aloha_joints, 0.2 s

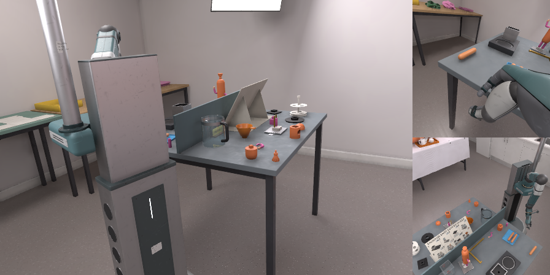R joints 35 52 138 -54 40, 420 -212 50, 41 19 -89, 41 -91 -1, 13, tips 15 27 124, 15 67 126, 6 44 74. Torso joints 725. Base. Camera -1012 467 536, 71 -63 -31, -68 -73 -7
[0.612, 0.914, 2.406, -0.948, 0.701, 0.14, 0.015, 0.027, 0.124, 0.015, 0.067, 0.126, 0.006, 0.044, 0.074, 0.725, 0.000, 0.000, 0.000]

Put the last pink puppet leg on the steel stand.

[0.686, 0.899, 2.431, -0.958, 0.700, 0.18, 0.015, 0.024, 0.124, 0.015, 0.069, 0.125, 0.006, 0.044, 0.074, 0.725, 0.000, 0.000, 0.000]
